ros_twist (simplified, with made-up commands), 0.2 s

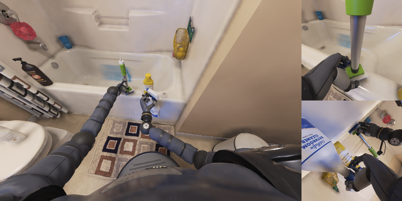R 536 -98 598, 67 -73 11, 74 67 -7, 45, tips 15 18 124, 25 76 125, 8 81 125, -10 43 56, -22 42 51. L 711 84 502, 22 -50 -84, -90 -44 2, 48, tips 15 -14 124, 21 -78 125, 4 -77 126, -12 -77 121, -28 -89 109. Base. Head -10 54. Camera 122 -13 1138, 58 -10 -81, -17 -99 0

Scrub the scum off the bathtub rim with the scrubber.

right_twist: {linear: {x: 0.000, y: 0.000, z: 0.000}, angular: {x: 0.00, y: 0.00, z: 0.00}}
right_gripper: {position: 0.031}
right_thumb: {thumb_x: 0.007, thumb_y: 0.000, thumb_z: -0.005}
right_index: {index_x: 0.000, index_y: 0.000, index_z: 0.000}
right_middle: {middle_x: 0.000, middle_y: 0.000, middle_z: 0.000}
right_ring: {ring_x: 0.000, ring_y: 0.000, ring_z: 0.000}
right_little: {little_x: 0.000, little_y: 0.000, little_z: 0.000}
left_twist: {linear: {x: 0.002, y: -0.002, z: 0.000}, angular: {x: 0.00, y: 0.00, z: 0.00}}
left_gripper: {position: 0.033}
left_thumb: {thumb_x: 0.000, thumb_y: 0.000, thumb_z: 0.000}
left_index: {index_x: 0.000, index_y: 0.000, index_z: 0.000}
left_middle: {middle_x: 0.000, middle_y: 0.000, middle_z: 0.000}
left_ring: {ring_x: 0.000, ring_y: 0.000, ring_z: 0.000}
left_little: {little_x: 0.000, little_y: 0.000, little_z: 0.000}
cmd_vel: {linear: {x: 0.000, y: 0.000}, angular: {z: 0.00}}
head: {pan: 0.00, tilt: 0.00}
